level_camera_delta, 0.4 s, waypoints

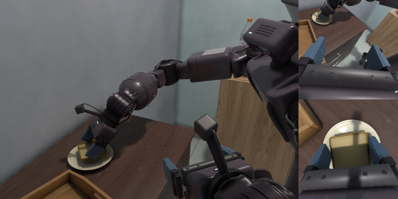R -202 508 685, -60 76 -25, -37 0 93, 86. L 83 303 356, -26 29 92, 95 -7 29, 94. Camera 564, 0 44 90, 100 0 0

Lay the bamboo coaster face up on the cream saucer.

R494507499500502500488 L500500500
